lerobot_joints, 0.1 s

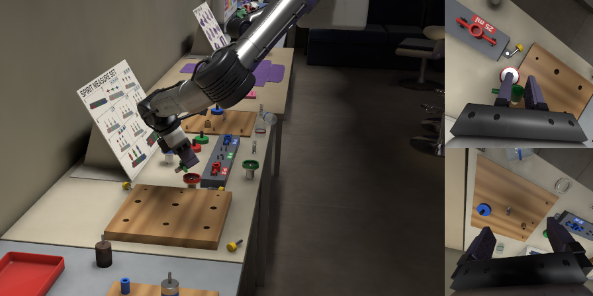R joints 0 70 -36 123 52 -74 10, 297 -379 187, 0 0 -100, -58 81 0, 94. L joints 39 46 -77 92 81 -83 66, 346 251 109, -50 -13 -86, -37 92 8, 25. Torso joints 606. Base. Camera 57 1659 701, 13 -92 -36, -99 -15 2
{"right_j1.pos": -0.3, "right_j2.pos": 70.3, "right_j3.pos": -36.2, "right_j4.pos": 123.5, "right_j5.pos": 52.0, "right_j6.pos": -73.8, "right_j7.pos": 10.1, "right_grip.pos": 100, "left_j1.pos": 38.9, "left_j2.pos": 45.8, "left_j3.pos": -76.9, "left_j4.pos": 92.3, "left_j5.pos": 80.7, "left_j6.pos": -83.2, "left_j7.pos": 66.0, "left_grip.pos": 26, "t1.pos": 606.2, "forward.pos": 0.0, "left.pos": 0.0, "turn_left.pos": 0.0}

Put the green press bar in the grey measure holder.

{"right_j1.pos": -0.3, "right_j2.pos": 70.3, "right_j3.pos": -36.2, "right_j4.pos": 123.5, "right_j5.pos": 52.0, "right_j6.pos": -73.8, "right_j7.pos": 10.1, "right_grip.pos": 100, "left_j1.pos": 34.6, "left_j2.pos": 45.9, "left_j3.pos": -72.0, "left_j4.pos": 92.4, "left_j5.pos": 88.3, "left_j6.pos": -78.3, "left_j7.pos": 76.7, "left_grip.pos": 0, "t1.pos": 606.1, "forward.pos": 0.0, "left.pos": 0.1, "turn_left.pos": 0.0}
